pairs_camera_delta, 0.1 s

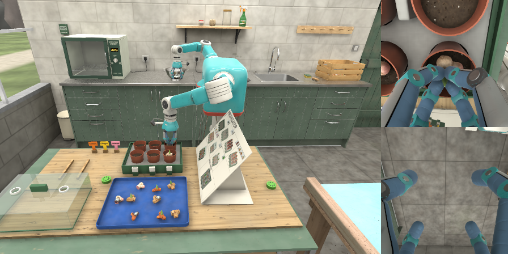R -111 -418 1839, -2 89 45, -66 33 -68, 80, tips 0 -46 123, 46 0 123, 0 47 123, -47 0 123. L -108 78 1166, -6 91 42, -74 -32 59, 4, tips 0 9 124, 8 0 124, 0 -8 124, -10 0 123. Base. Camera 692, 2 -90 -45

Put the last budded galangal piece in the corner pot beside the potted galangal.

R: position x=+0 y=+0 z=+0 grip=-1 thumb thumb_x=+0 thumb_y=+0 thumb_z=+0 index index_x=+0 index_y=+0 index_z=+0 middle middle_x=+0 middle_y=+0 middle_z=+0 ring ring_x=+0 ring_y=+0 ring_z=+0 | L: position x=+0 y=+1 z=-1 grip=+3 thumb thumb_x=+0 thumb_y=+2 thumb_z=+0 index index_x=+2 index_y=+0 index_z=+0 middle middle_x=+0 middle_y=-2 middle_z=+0 ring ring_x=-2 ring_y=+0 ring_z=+0 | base forward=+0 left=+0 turn_left=+0.0
